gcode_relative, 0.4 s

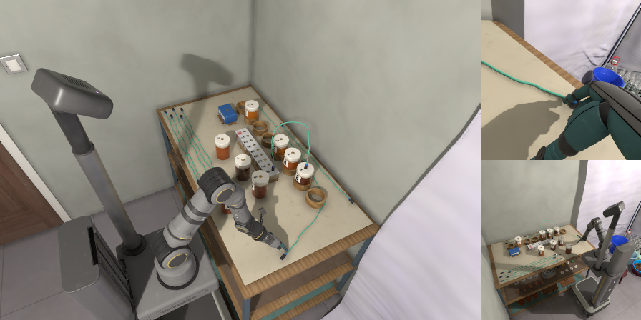R 468 -15 27, 42 22 -88, 36 -93 -6, 61, tips 13 -11 103, 13 89 104, 5 37 62. Base. Camera 58 -501 1187, 30 61 -73, 90 -43 0

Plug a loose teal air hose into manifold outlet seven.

G91 G1 X-10.5 Y-11.5 Z4.1 A-1.0 B-1.8 C-2.1 S61.0
